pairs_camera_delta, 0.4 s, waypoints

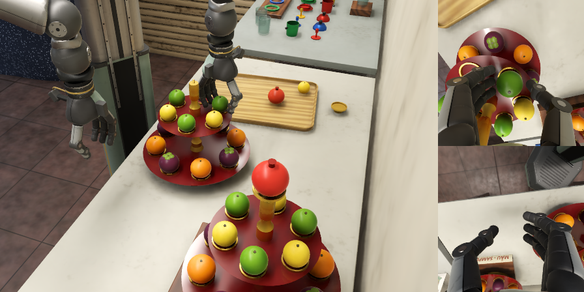R -297 -3 957, 0 77 64, 37 -59 72, 44, tips 0 -31 145, 23 29 146, 0 30 146, -23 29 146. L 5 -116 1091, 0 78 63, 75 42 -52, 54, tips 0 36 145, 23 -35 147, 0 -36 147, -23 -35 146. Base. Camera 1585, 0 -78 -63

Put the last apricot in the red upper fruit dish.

R: position x=+0 y=+0 z=+0 rotation rx=-0.2 ry=-0.1 rz=+0.2 grip=+1 thumb thumb_x=+0 thumb_y=+0 thumb_z=+0 index index_x=+0 index_y=+0 index_z=+0 middle middle_x=+0 middle_y=+0 middle_z=+0 ring ring_x=+0 ring_y=+0 ring_z=+0 | L: position x=+8 y=-38 z=-18 grip=+1 thumb thumb_x=+0 thumb_y=+0 thumb_z=+0 index index_x=+0 index_y=+0 index_z=+0 middle middle_x=+0 middle_y=+0 middle_z=-1 ring ring_x=+0 ring_y=-1 ring_z=+0 | base forward=+0 left=-1 turn_left=+0.0
